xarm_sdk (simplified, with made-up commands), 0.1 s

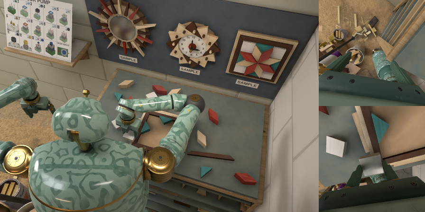R 343 -92 102, 0 1 -100, -36 -93 -1, 54. L 402 336 155, 1 0 -100, 0 -100 0, 110. Base. Camera -289 -239 1136, 61 1 -79, 2 -100 1
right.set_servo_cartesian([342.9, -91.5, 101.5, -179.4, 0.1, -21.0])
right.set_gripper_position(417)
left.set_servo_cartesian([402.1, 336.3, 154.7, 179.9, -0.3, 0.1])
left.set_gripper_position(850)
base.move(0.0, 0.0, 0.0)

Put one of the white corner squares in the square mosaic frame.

right.set_servo_cartesian([341.4, -137.5, 98.1, -179.9, 0.0, -18.3])
right.set_gripper_position(340)
left.set_servo_cartesian([402.1, 336.4, 154.7, 179.9, -0.3, 0.1])
